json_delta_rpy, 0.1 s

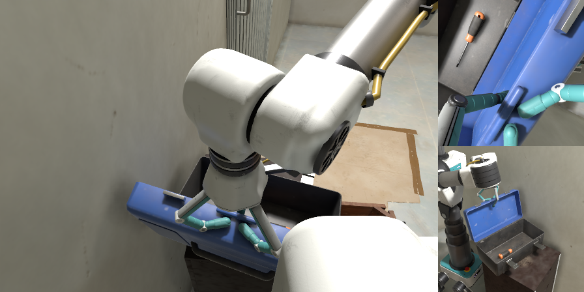R 233 131 279, 3 -2 -100, -94 34 -4, 8, tips 0 0 199, 14 8 145, -14 7 146. Camera 10 141 722, 70 4 -71, 2 -100 -3

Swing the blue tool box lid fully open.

{"arm": {"position": {"x": 0.8, "y": 0.2, "z": 3.7}}}
